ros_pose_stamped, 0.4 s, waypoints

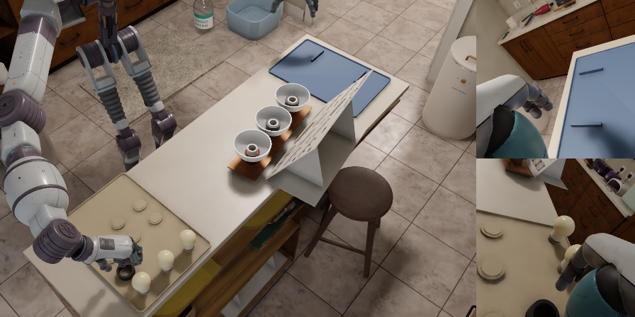R 887 -459 63, 0 0 -100, 39 92 0, 41, tips 22 16 154, 22 100 155, 9 54 93. L 382 613 194, 0 0 -100, -71 -71 0, 119, tips 22 22 148, 30 -138 149, 6 -138 150. Camera 1557 -551 1267, -50 38 -78, 60 80 0
right_pose: {position: {x: 0.8867, y: -0.4587, z: 0.0630}, orientation: {x: -0.201, y: -0.980, z: -0.002, w: 0.003}}
right_gripper: {position: 0.0407}
right_thumb: {thumb_x: 0.0218, thumb_y: 0.0162, thumb_z: 0.1537}
right_index: {index_x: 0.0217, index_y: 0.1003, index_z: 0.1547}
right_middle: {middle_x: 0.0087, middle_y: 0.0544, middle_z: 0.0929}
left_pose: {position: {x: 0.3822, y: 0.6127, z: 0.1944}, orientation: {x: -0.924, y: 0.381, z: -0.001, w: 0.000}}
left_gripper: {position: 0.1190}
left_thumb: {thumb_x: 0.0218, thumb_y: 0.0220, thumb_z: 0.1475}
left_index: {index_x: 0.0304, index_y: -0.1379, index_z: 0.1487}
left_middle: {middle_x: 0.0057, middle_y: -0.1380, middle_z: 0.1497}

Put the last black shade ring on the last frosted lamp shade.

right_pose: {position: {x: 0.8855, y: -0.4589, z: 0.0295}, orientation: {x: -0.201, y: -0.980, z: -0.002, w: 0.002}}
right_thumb: {thumb_x: 0.0221, thumb_y: 0.0163, thumb_z: 0.1536}
right_index: {index_x: 0.0217, index_y: 0.1005, index_z: 0.1547}
right_middle: {middle_x: 0.0087, middle_y: 0.0544, middle_z: 0.0930}
left_pose: {position: {x: 0.3822, y: 0.6126, z: 0.1945}, orientation: {x: -0.924, y: 0.381, z: -0.001, w: 0.000}}
left_thumb: {thumb_x: 0.0213, thumb_y: 0.0225, thumb_z: 0.1471}
